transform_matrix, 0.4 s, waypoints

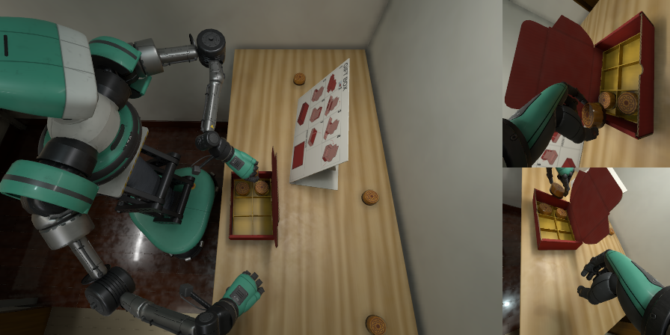R 550 -326 929, 1 0 -100, 50 86 0, 20, tips 15 29 124, 21 64 125, 4 64 125, -13 65 122, -27 67 109. L 495 45 901, 25 35 -90, -82 57 -1, 35, tips 15 -11 124, 15 -79 125, 6 -45 62, -10 -43 56, -22 -42 51. Base. Camera 597 -298 1758, -11 39 -92, 98 21 -3
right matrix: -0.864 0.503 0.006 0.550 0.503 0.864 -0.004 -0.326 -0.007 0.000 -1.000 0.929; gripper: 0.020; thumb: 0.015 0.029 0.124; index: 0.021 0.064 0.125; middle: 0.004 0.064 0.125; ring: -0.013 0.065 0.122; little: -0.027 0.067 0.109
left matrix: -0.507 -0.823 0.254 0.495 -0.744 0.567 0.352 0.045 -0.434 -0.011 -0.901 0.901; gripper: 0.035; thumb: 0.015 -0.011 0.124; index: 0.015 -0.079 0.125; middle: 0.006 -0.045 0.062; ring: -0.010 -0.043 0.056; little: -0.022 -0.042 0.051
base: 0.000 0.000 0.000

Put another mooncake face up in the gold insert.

right matrix: -0.864 0.503 0.006 0.550 0.503 0.864 -0.003 -0.325 -0.007 0.001 -1.000 0.929; thumb: 0.015 0.029 0.125
left matrix: -0.508 -0.821 0.260 0.522 -0.744 0.570 0.348 -0.055 -0.434 -0.017 -0.901 0.896; gripper: 0.020; thumb: 0.015 -0.024 0.123; index: 0.016 -0.067 0.124; little: -0.021 -0.041 0.051
